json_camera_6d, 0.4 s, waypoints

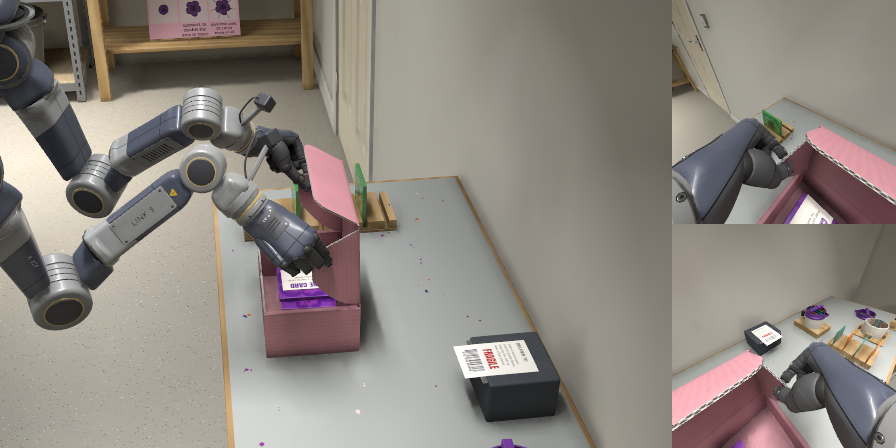R -21 56 1527, 47 50 73, 61 41 -68, 0, tips 17 40 124, 16 53 126, 6 45 63, -10 42 56, -22 42 51. L -52 -75 1738, 54 81 23, -40 49 -78, 0, tips 15 -40 124, 16 -53 126, 7 -45 63, -10 -42 56, -22 -41 51. Base. Camera 1041, 0 -85 -53
{"right": {"position": [-0.021, 0.056, 1.527], "rotation": [0.636, -0.763, 0.115, 0.613, 0.408, -0.677], "gripper": 0.000, "thumb": [0.017, 0.040, 0.124], "index": [0.016, 0.053, 0.126], "middle": [0.006, 0.045, 0.063], "ring": [-0.010, 0.042, 0.056], "little": [-0.022, 0.042, 0.051]}, "left": {"position": [-0.052, -0.075, 1.738], "rotation": [0.740, -0.330, -0.587, -0.397, 0.490, -0.776], "gripper": 0.000, "thumb": [0.015, -0.040, 0.124], "index": [0.016, -0.053, 0.126], "middle": [0.007, -0.045, 0.063], "ring": [-0.010, -0.042, 0.056], "little": [-0.022, -0.041, 0.051]}, "base": [0.000, 0.000, 0.000]}

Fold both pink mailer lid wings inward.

{"right": {"position": [-0.043, 0.063, 1.552], "rotation": [0.590, -0.807, 0.029, 0.556, 0.380, -0.739], "gripper": 0.000, "thumb": [0.021, 0.056, 0.117], "index": [0.019, 0.036, 0.119], "middle": [0.006, 0.045, 0.063], "ring": [-0.010, 0.043, 0.056], "little": [-0.022, 0.042, 0.050]}, "left": {"position": [-0.069, -0.047, 1.730], "rotation": [0.682, -0.414, -0.603, -0.341, 0.550, -0.763], "gripper": 0.000, "thumb": [0.018, -0.055, 0.119], "index": [0.019, -0.036, 0.119], "middle": [0.007, -0.045, 0.063], "ring": [-0.010, -0.043, 0.056], "little": [-0.022, -0.042, 0.051]}, "base": [0.000, 0.000, 0.000]}
